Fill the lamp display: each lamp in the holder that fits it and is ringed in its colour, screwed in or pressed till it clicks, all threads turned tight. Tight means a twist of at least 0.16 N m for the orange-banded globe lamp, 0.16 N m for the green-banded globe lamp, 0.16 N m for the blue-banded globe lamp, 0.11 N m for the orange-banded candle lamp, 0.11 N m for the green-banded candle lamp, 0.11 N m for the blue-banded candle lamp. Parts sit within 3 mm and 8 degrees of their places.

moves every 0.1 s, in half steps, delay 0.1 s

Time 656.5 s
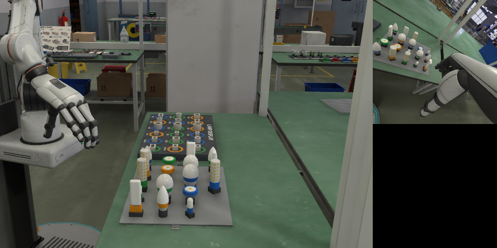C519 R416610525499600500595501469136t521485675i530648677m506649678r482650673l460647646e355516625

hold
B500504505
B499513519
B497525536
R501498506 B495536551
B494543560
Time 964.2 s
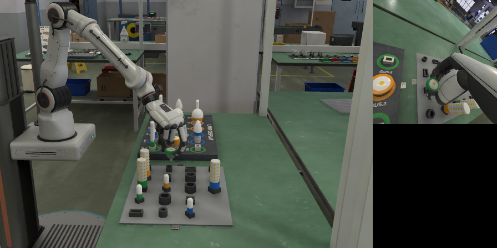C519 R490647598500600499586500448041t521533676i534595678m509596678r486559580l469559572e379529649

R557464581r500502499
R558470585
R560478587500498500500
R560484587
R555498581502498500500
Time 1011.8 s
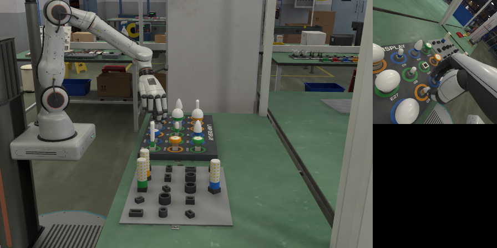C519 R470641673499600500542500409045t521534677i534601678m509599678r486557591l469556581e368527663

R545482401i500499500r500500502l501500502
R547488401l501500502
R547492399
R547494401
R548494403
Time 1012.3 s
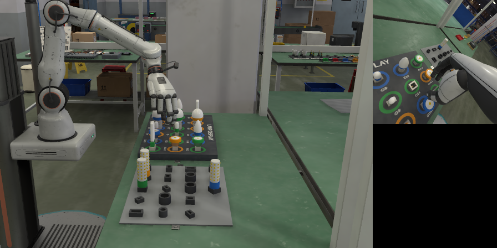C519 R483635644498600501542501409046t521533677i534600678m509600678r486557594l470556584e373528660

R547492401498498498500
R545492401
R547494399
R547494401
R547494401
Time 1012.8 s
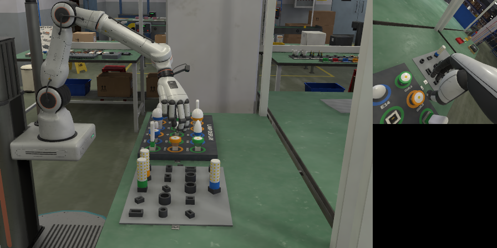C519 R495633620498600501543502410046t521533677i534600678m509600678r486557594l470556584e382530656

R547494401
R547494401
R547492401
R547492401
R548494403
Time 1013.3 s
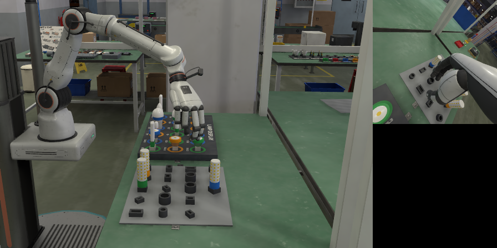C519 R510632591498600501543502410046t521533677i534600678m509600678r486557594l470556584e398537646

R547494401497500496500
R547496401
R546496405
R543504412
R538510420
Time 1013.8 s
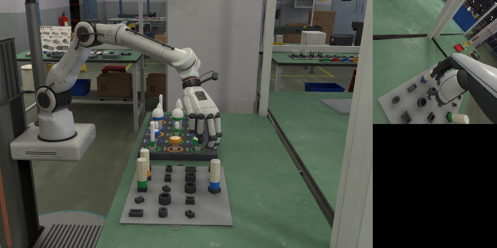C519 R521630567498600501543502410046t521533677i534600678m509600678r486557594l470556584e410546635

R527520446
R516524470
R507518491
hold
R500498502498498498500
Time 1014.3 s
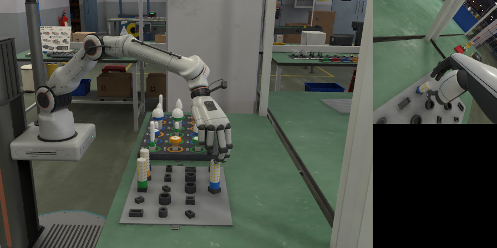C519 R528635554499600501543501410046t521533677i534600678m509600678r486557594l470556584e418556628

hold
hold
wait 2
R496498503
R497498504
hold
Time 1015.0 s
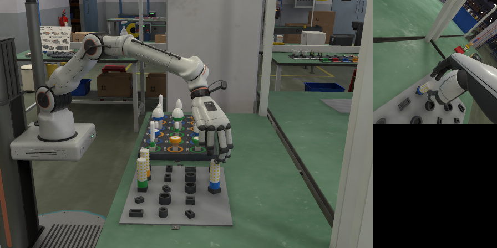C519 R528635554499600500544500410046t521533677i534600678m509600678r486557594l470556584e417556628

hold
hold
R498514500t500506500i500494500m500495500
R498532500
R498538500t500505500i500494500m500495500
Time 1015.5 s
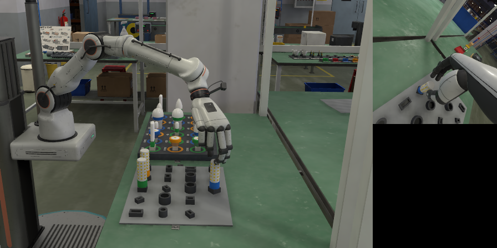C519 R528637554499600500544500410039t521536677i534597678m509597678r486557594l470556584e417556628

R498530502t500504500i500494500m500495500
R498518502t500504500i500494500m500495500
Rt500505500i500494500m500495500
Rt500505500i500494500m500495500
Rt500499500i500499500m500495500
